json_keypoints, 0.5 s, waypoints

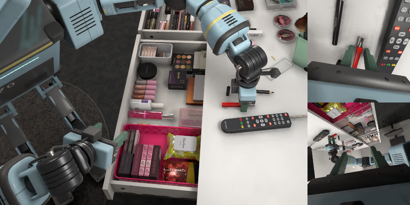R 501 112 1006, -41 71 -57, -87 -50 0, 60. L 554 550 772, 2 2 -100, 75 -66 0, 28. Camera 962 -23 1748, -50 30 -81, 61 79 -9
{"right": {"points": [550.7, 26.9, 1074.6, 536.3, 132.1, 1005.8, 466.6, 92.0, 1006.0]}, "left": {"points": [551.3, 548.3, 892.3, 571.6, 534.3, 772.4, 535.5, 566.1, 772.2]}}

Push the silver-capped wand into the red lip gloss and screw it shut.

{"right": {"points": [550.6, 26.9, 1074.7, 536.2, 132.1, 1005.8, 466.6, 92.0, 1006.1]}, "left": {"points": [539.8, 543.2, 922.1, 566.5, 527.0, 802.6, 523.6, 566.2, 801.9]}}
